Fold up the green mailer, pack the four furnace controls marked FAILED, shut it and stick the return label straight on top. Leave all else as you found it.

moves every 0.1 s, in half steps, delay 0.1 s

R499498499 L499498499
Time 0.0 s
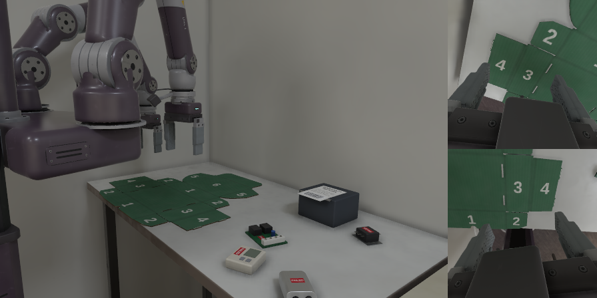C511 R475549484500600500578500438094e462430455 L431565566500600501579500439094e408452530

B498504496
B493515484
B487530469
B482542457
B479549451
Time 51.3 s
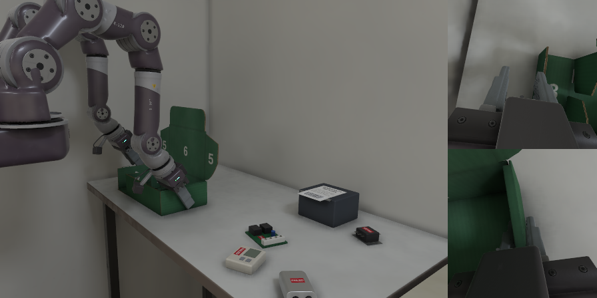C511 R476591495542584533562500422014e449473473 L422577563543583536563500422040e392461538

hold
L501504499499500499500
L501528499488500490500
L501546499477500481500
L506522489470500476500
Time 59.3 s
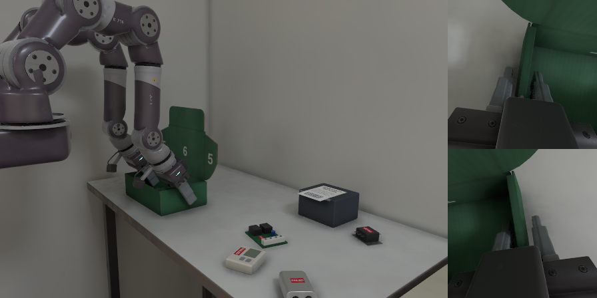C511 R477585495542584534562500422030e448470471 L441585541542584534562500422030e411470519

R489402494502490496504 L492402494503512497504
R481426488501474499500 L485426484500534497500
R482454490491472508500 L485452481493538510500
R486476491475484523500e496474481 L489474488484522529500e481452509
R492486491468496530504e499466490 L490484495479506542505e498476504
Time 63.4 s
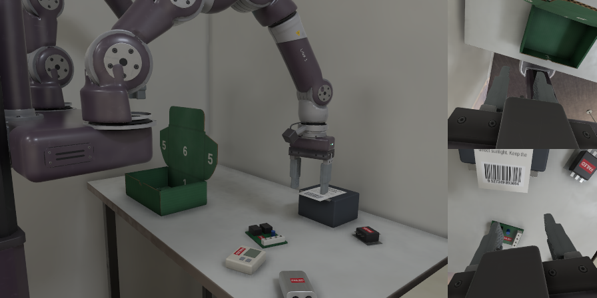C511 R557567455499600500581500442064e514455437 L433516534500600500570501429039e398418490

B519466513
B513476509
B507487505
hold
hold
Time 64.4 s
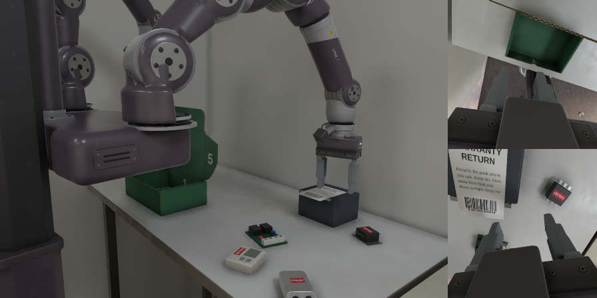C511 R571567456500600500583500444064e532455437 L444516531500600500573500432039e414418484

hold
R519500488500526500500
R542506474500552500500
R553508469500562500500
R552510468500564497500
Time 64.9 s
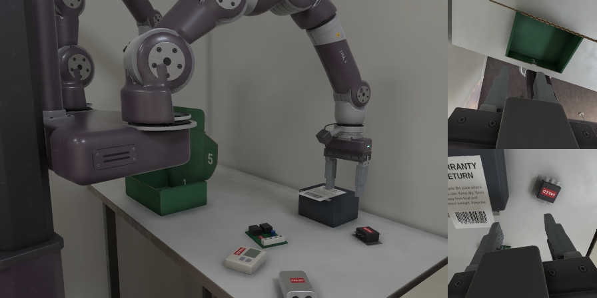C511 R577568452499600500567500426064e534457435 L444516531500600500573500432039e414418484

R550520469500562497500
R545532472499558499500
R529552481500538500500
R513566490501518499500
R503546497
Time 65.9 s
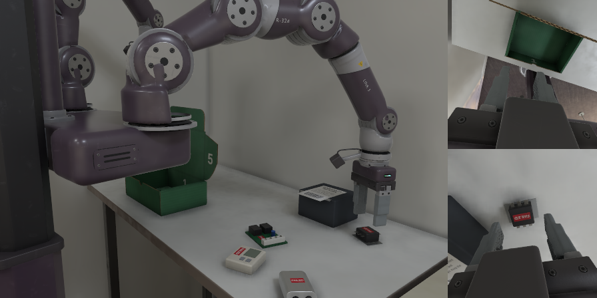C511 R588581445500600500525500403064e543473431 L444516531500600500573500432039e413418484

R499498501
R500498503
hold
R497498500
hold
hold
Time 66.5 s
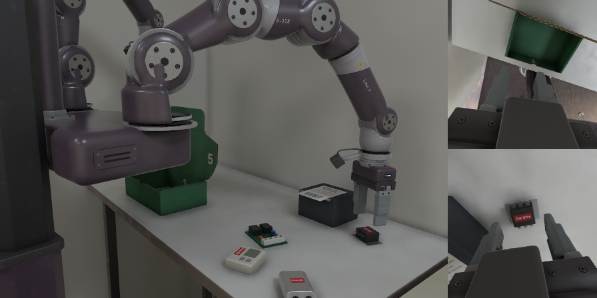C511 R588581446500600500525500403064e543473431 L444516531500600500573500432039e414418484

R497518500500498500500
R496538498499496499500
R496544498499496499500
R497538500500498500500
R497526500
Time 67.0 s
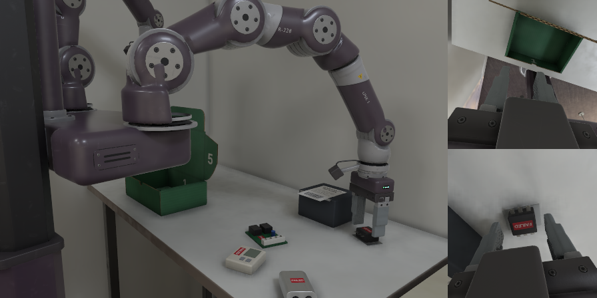C511 R588589446500600500527500404064e544478432 L444516531500600500573500432039e414418484

R499516499500500500460
R499506499500500500460
R499502499500500500460
R497498500501500499490
R497498500501500499490
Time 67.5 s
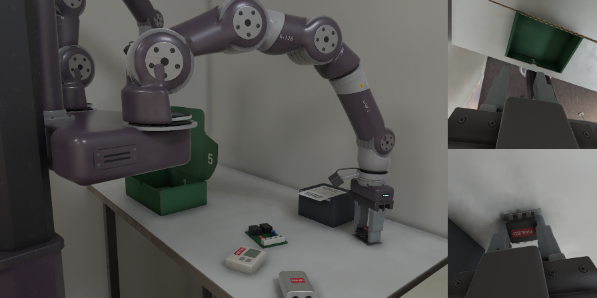C511 R588593446500600500527500404039e545482432 L444516531500600500573500432039e413418484

R499498499500500500490
hold
hold
hold
R499448501
R494398503
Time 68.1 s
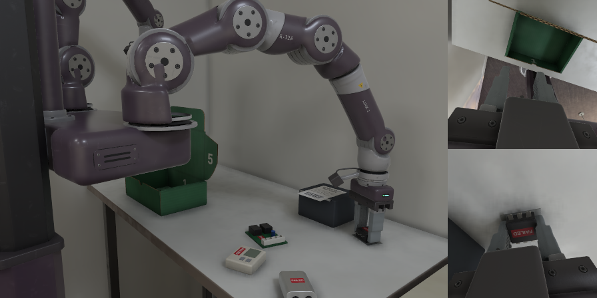C511 R588593445500600500527500404039e545482432 L444516531500600500573500432039e414418484

R476382512
R450398525
R422430540
R408462548
R435482533
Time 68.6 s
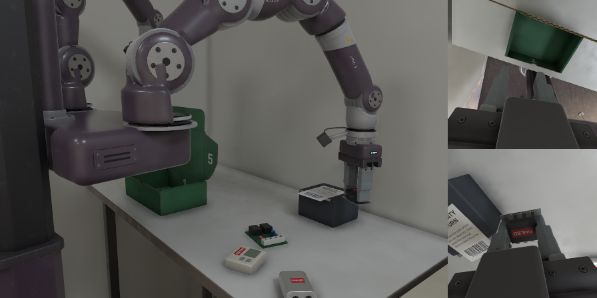C511 R579569451501600500527500404039e536459434 L444516531500600500573501432039e414418484

hold
hold
R500500497500500500500
hold
hold
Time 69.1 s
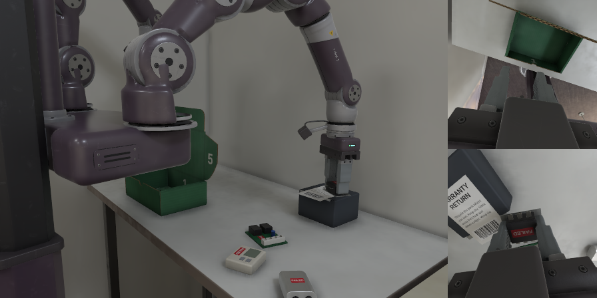C511 R571567455500600500527500404039e531455436 L444516531500600500573500432039e414418484

hold
hold
B499503500
B495512500
B489524500
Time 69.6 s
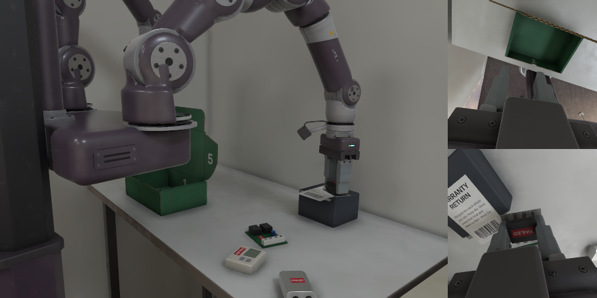C511 R571567455500600500528500404039e531455437 L444516531500600500573501432039e413418484

B483536501
B479546501
B477553501
B475556501
B475556501
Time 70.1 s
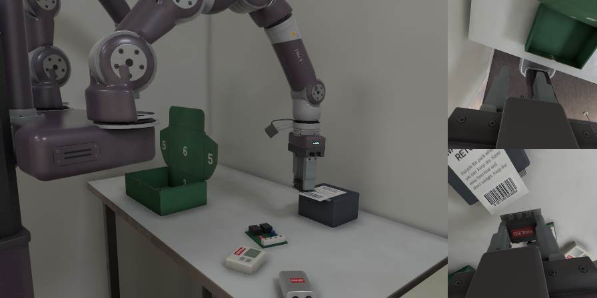C511 R546566464500600500528500404039e503455446 L419516539500600500573500432039e386418493

B476553501
B479547501
B483537501
B489526501
B494514500
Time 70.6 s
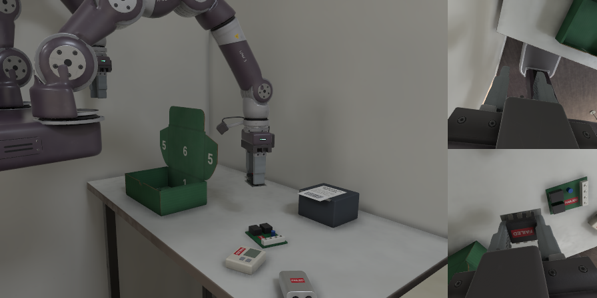C511 R521566473501600499528499404039e482455454 L393516548500600500573500432039e364418501

hold
hold
hold
hold
hold
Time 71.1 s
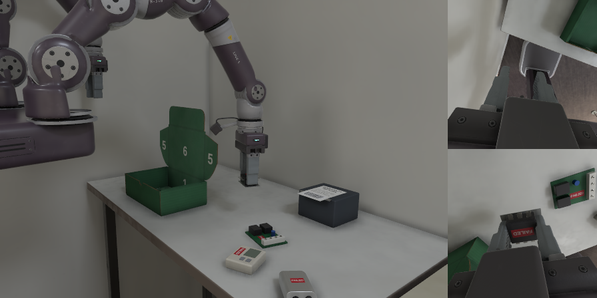C511 R519567474500600500528500404039e479455455 L392516548499600500573501432039e361418502

R444494496500494500500
R397496490500488500500
R376496488500486500500
R373494493500488500500
R377496509501486501500
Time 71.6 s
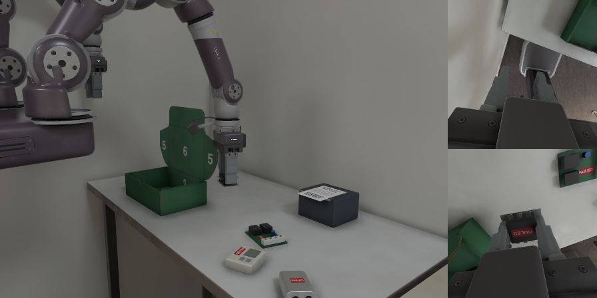C511 R501567473501600500534499406039e471449456 L391516549500600500573500432039e361418502

R380498528500484503500
R390498549500486503500
R399496568501486501500
R407498582501486501500
R412498591501486501500
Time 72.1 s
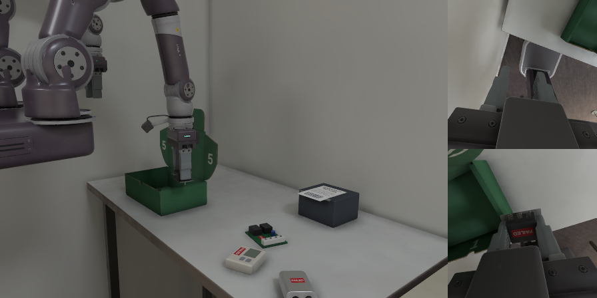C511 R469566485501600500547499412039e451444468 L391516549500600500573500432039e361418502

R415498594501486501500
R417498592501486501500
R417498592503486503500
R417502590503486503500
R427514580501488501500
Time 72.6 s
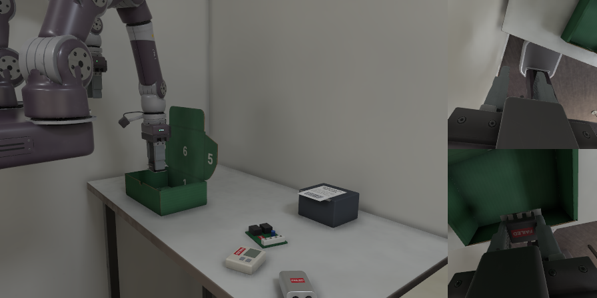C511 R450566508501600499557499418039e438447478 L391516549500600500573500432039e361418502

R442524563501492501500
R466518537
R488506514501498501500
hold
R500498497
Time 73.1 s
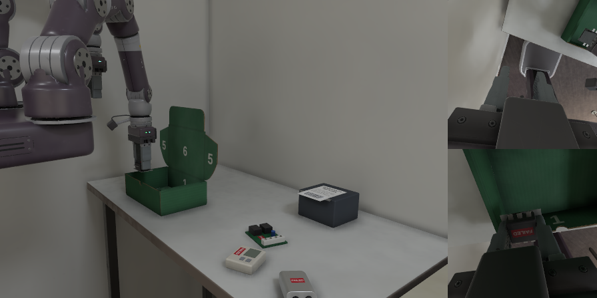C511 R437570522500600499562499422039e430454486 L391516549500600500573500432039e361418502

hold
hold
R500498497
R502498496
hold
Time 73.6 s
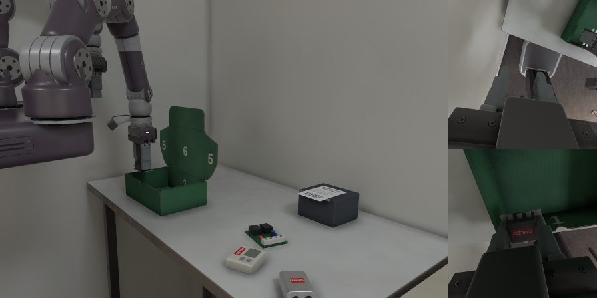C511 R437570522500600500562499422039e430454486 L391516549500600500573500432039e361418502

hold
hold
R507520502
R513542505
R508560503503498500500
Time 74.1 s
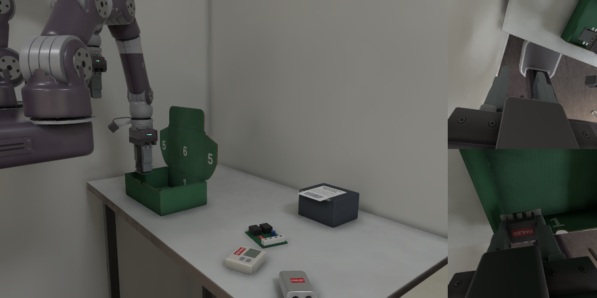C511 R439573522500600499562499422039e431455487 L391516549500600500573500432039e361418502

R499566501
R494560497
R494548497
R497532497
R499520499500500500510
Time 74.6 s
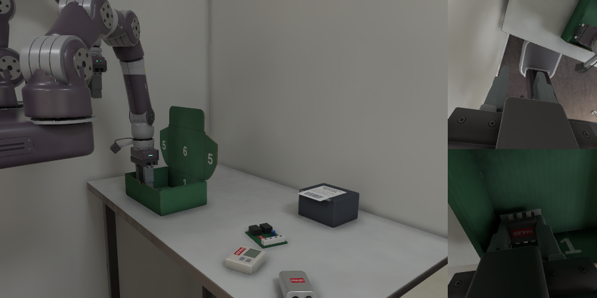C511 R438589523500600500563500422039e432468493 L391516549500600500573500432039e361418502

R500510497500500500508
R500504497
hold
hold
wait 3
R500446497
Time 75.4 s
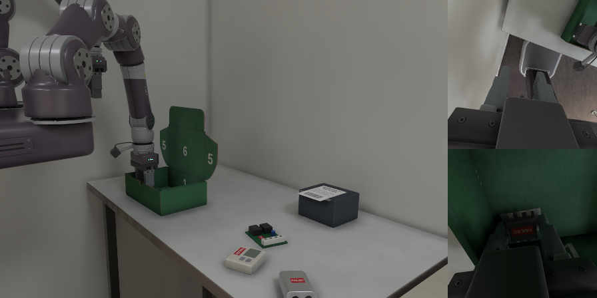C511 R438591523500600500563500422047e432471493 L391516549500600500573500432039e361418502

R504396493500500500503
R521390469500498500500
R540414440500494500503
R558450415499492501500
R568480400497490500504
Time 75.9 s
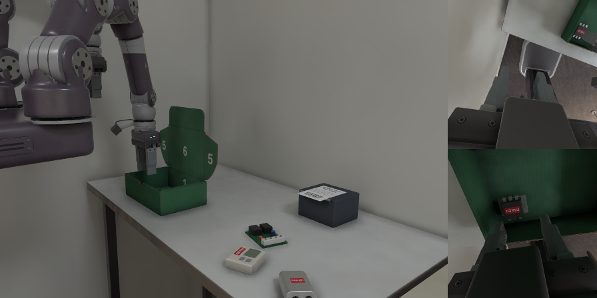C511 R443571517500600501565501424053e434452484 L390516549500600500573500432039e361418502

R574496395499490499500
R574498392499490499504
R574498392499490499500
R574498392499490499504
R573500390499488499500
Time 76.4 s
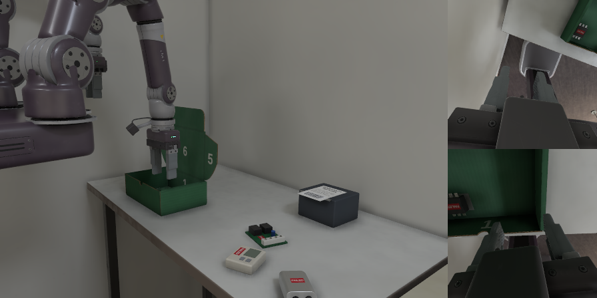C511 R461569490500600501571501430061e449445470 L391516549500600500573500432039e361418502

R572500393499488499503
R572500393497490500500
R574498392499490499504
R573498390499490499500
R573500390497490497504
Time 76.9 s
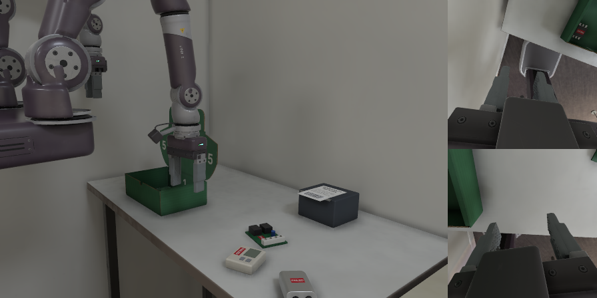C511 R481569462499600502578502438072e465444451 L391516549500600500573500432039e361418502

R572500393497488497500
R572500393496488498504
R572498393497490500500
R572500393499490499503
R571508395497490497500
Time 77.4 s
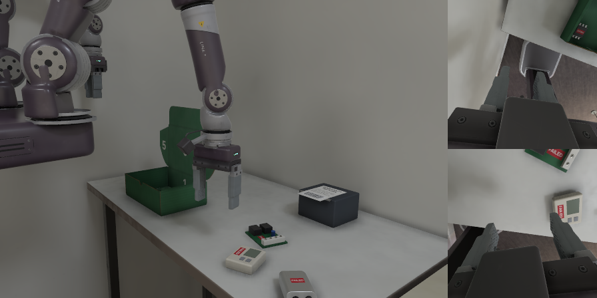C511 R500569433499600501584502446080e475446430 L391516549500600500573500432039e361418502

R564520404496490498500
R543548435
R519568468499498499500
R505550490
hold
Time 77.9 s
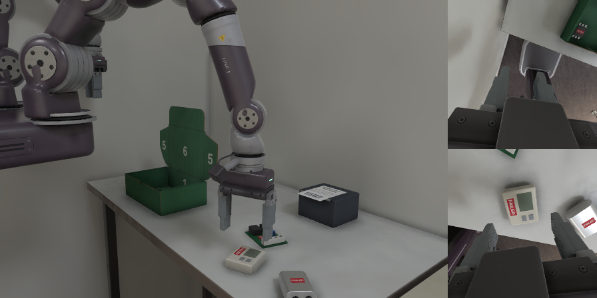C511 R513578413499600501588502452083e485458417 L391516548500600500573500432039e361418502

hold
hold
hold
hold
R493520496
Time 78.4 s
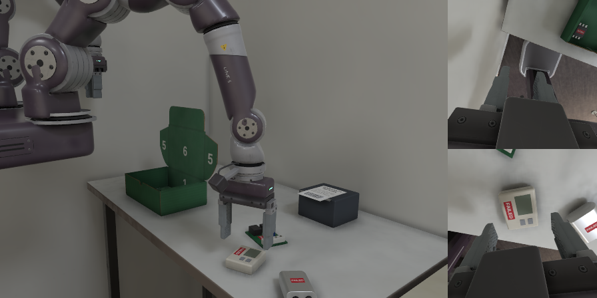C511 R514581413500600501588501452083e486460417 L391516548500600500573500432039e361418502

R489540494499502499500
R490544495
R493538498500502500500
R496526498
R497516500500500500460
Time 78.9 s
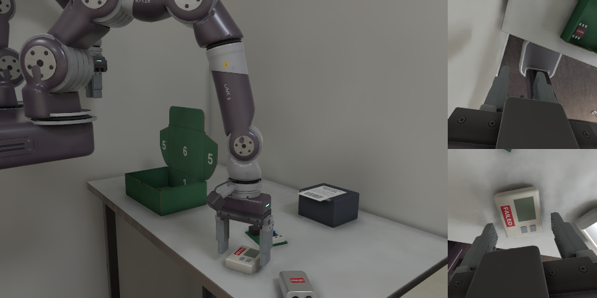C511 R512590412500600500587500451083e488467416 L391516548500600500573500432039e361418502

R497506500499500499460
R497502500499500499460
R497500500500500500460
R497500500500500500490
R497500500500500500490
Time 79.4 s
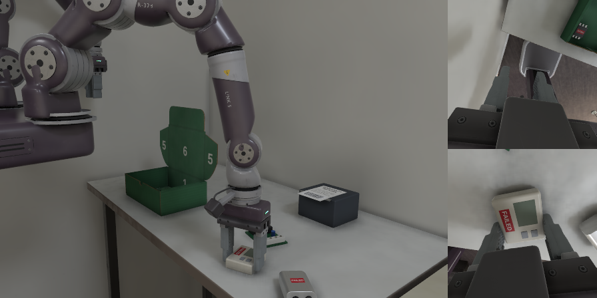C511 R512592412500600500587500450059e489469416 L391516548500600500573500432039e361418502

R497500500500500500490
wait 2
R497448500
R497396503
R493374513500502500500
R481384529
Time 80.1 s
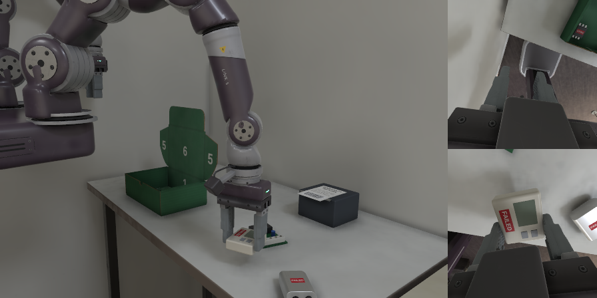C511 R512579413500600500587500450059e485460417 L391516548499600500573501432039e361418502

R464420561500506500500
R448458590501508501500
R440484606501510501500
R437494609501510501500
R436498610503510500500
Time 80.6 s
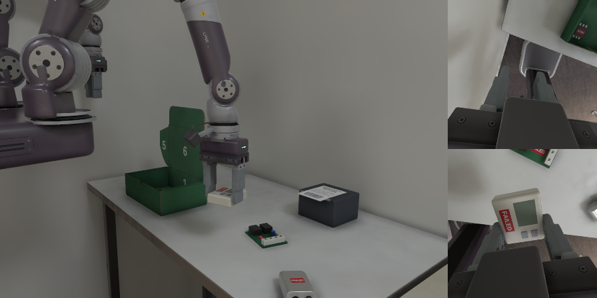C511 R501564433500600499583499444059e473444429 L391516549500600500573501432039e361418502

R436498610503510500500
R436498610503510500500
R436496610501510501500
R436498610503510503500
R436498610504510502500
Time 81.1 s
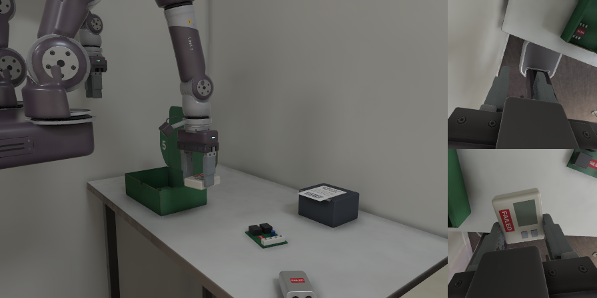C511 R485564463501600498578499437059e464442449 L391516549500600500573501432039e361418502

R436498610503510500500
R436498610503510500500
R434498611504510502500
R436496610503510503500
R436496610501510501500
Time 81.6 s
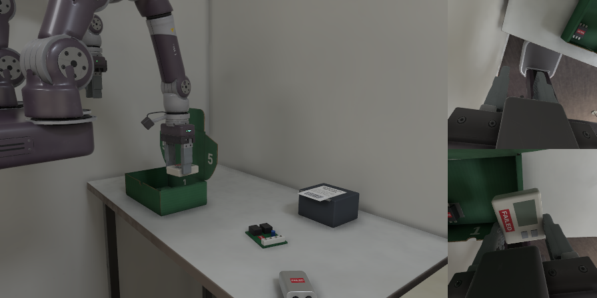C511 R469564493501600499571499430059e452444467 L391516549500600500573501432039e361418502

R436498610503510500500
R436498610503510500500
R439502607503510503500
R448520590503508503500
R461534567503506500500
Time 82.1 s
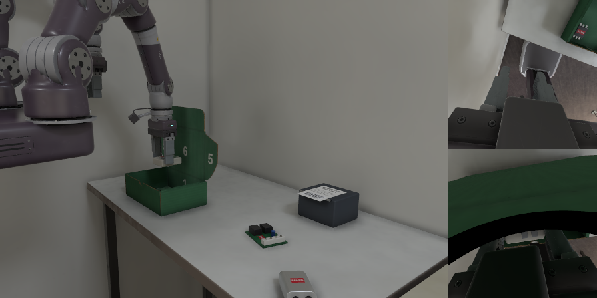C511 R453565522500600499564499424059e440451482 L391516549500600500573500432039e361418502

R476526536503504500500
hold
hold
hold
R506520497
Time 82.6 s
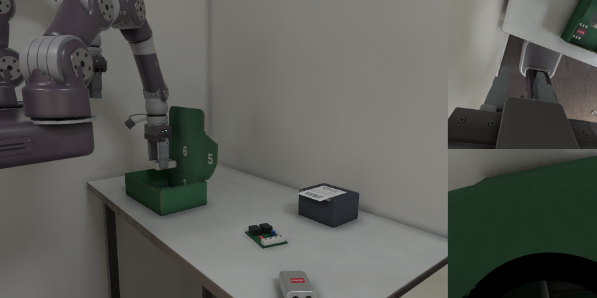C511 R449570528500600500563500422059e437457488 L391516549500600500573500432039e361418502

R511542498
R508562500
R504570504
R500564503
R500550503
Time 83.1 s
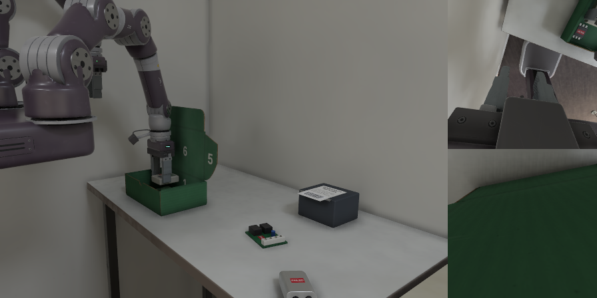C511 R451584529500600499563500422059e439467492 L391516549500600500573500432039e361418502

R500532500
R500518497501500499510
R500510497500500500508
R500504497
hold
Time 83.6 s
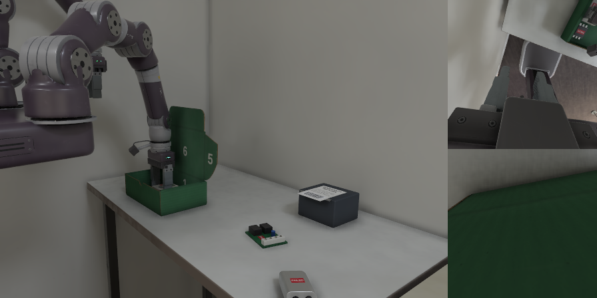C511 R451591530500600500563500422067e440475494 L391516549500600500573500432039e361418502

hold
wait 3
R499448499
R503400494
R515390472501490499500
R529410443500480500503
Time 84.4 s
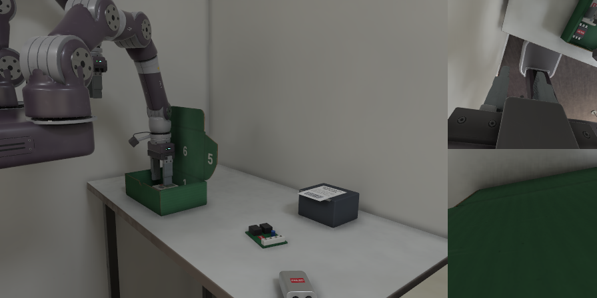C511 R451581529500600500563500422067e439466491 L391516549500600500573500432039e361418502

R545446416499470501500
R557478400499462501500
R560494391499460499500
R560498389499460499503
R559498387499458499500
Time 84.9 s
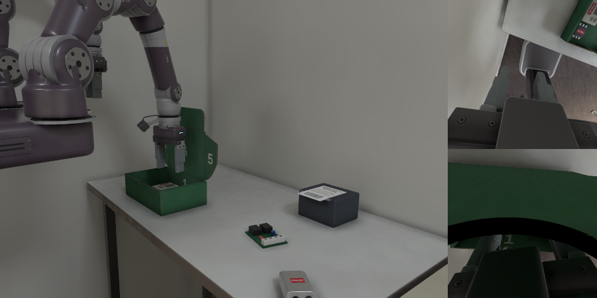C511 R463569508500600501582501443070e447450477 L391516549500600500573500432039e361418502

R560498389497458500500
R564498393497460500500
R569500399499460499500
R581500408499458499500
R589500413499456499503
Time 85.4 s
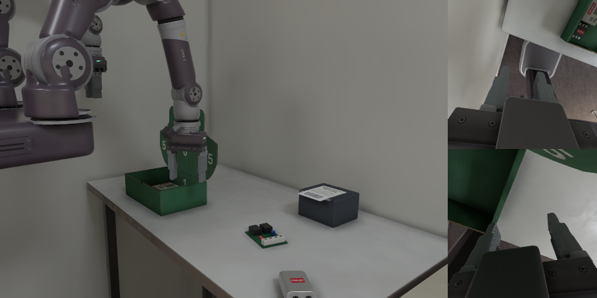C511 R479569480499600501597501477073e460447462 L391516549500600500573500432039e361418502

R598498426499458499500
R607498438497458497500
R611498442497458497500
R611500445499460499500
R608508448500462497500
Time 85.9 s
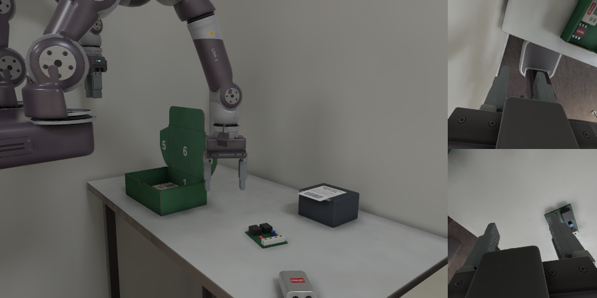C511 R506569461499600501599501516076e475450448 L391516549500600500573500432039e361418502

R598522455499464496500
R565548469497476497500
R529568484499490499500
R509548495500496497500
hold
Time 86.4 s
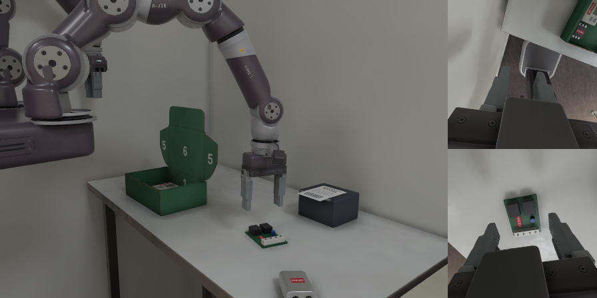C511 R526579451499600500592501540076e487464442 L391516548500600500573500432039e361418502

hold
hold
hold
R499500499
hold
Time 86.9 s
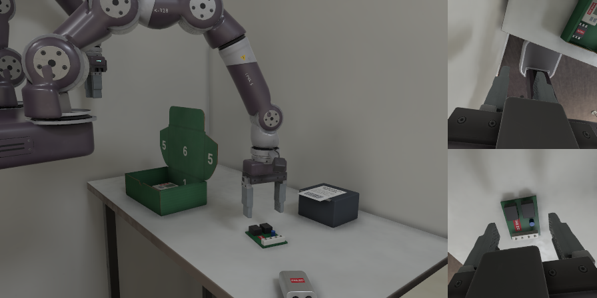C511 R526581451500600500591500541076e488466442 L391516549500600500573500432039e361418502

R497500500
hold
hold
hold
R497518494
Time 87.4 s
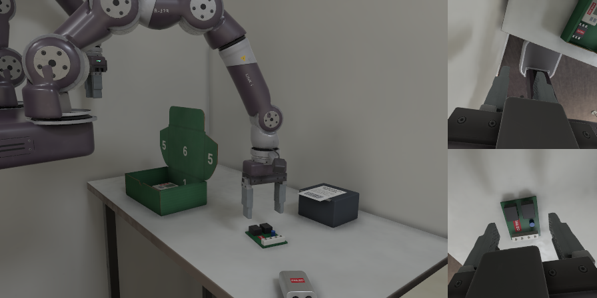C511 R526581451500600500591500541076e488466442 L391516549500600500573500432039e361418502

R496538490
R496544490
R499538496
R497526497
R497514500500500500460
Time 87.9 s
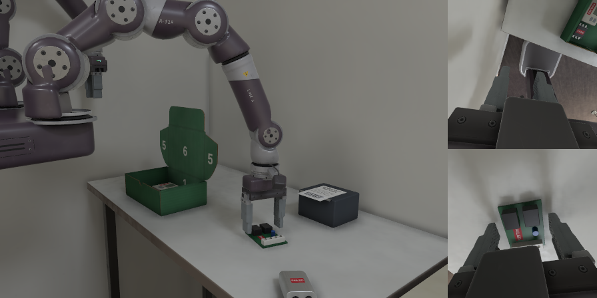C511 R526591449500600500591500541076e491473442 L391516549500600500573500432039e361418502

R497506500500500500460
R497502500500500500460
R499500499499500499490
R499500499499500499490
R499500499500500500490
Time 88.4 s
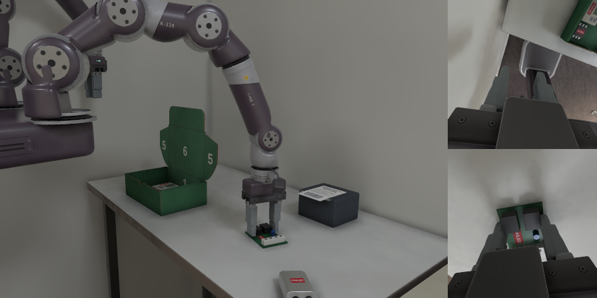C511 R526592449500600500591500541051e491475442 L391516549500600500573500432039e361418502

hold
hold
hold
R497452500
R497404500500502500500
R490382504500504500500
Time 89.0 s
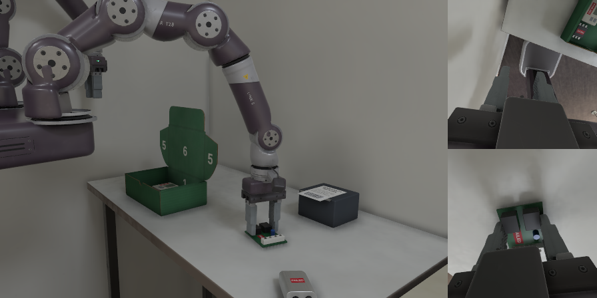C511 R526589449500600500591500541051e490472442 L391516549500600500573500432039e361418502

R477388511500510500500
R448416527500526500500
R420450543500540503500
R404476552500548503500
R401490558501552501500
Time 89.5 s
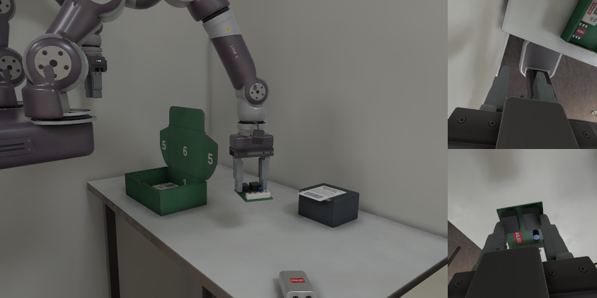C511 R516565455500600500597500523051e478451443 L391516548500600500573501432039e361418502

R401496564501554501500
R403496566501554501500
R410496574501554501500
R414498581501554501500
R418498585501554501500
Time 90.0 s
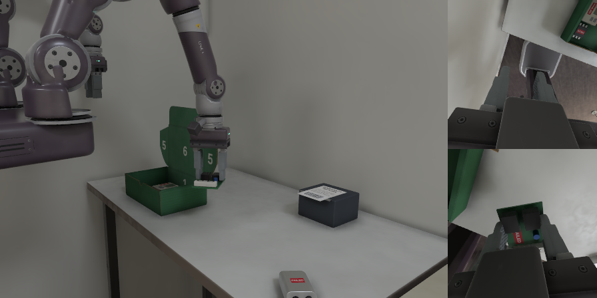C511 R491564473501600500597499475051e465445455 L391516549500600500573501432039e361418502

R422498587501554501500
R424498588501554501500
R425502584501552501500
R437520570501542501500
R453534552503530500500
